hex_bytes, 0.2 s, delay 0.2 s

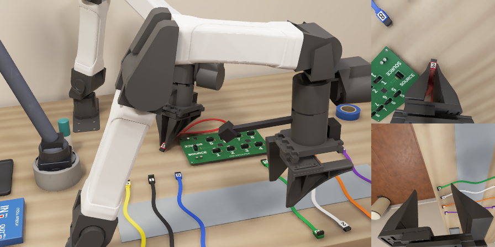R 150 505 696, 4 100 -1, -20 2 98, 75. L -63 612 1036, -13 98 -16, -78 0 62, 13. Camera 630, -1 48 88, 100 2 0

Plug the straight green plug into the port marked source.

8008008008008008000007F98047FC7F87EF7F0A7B
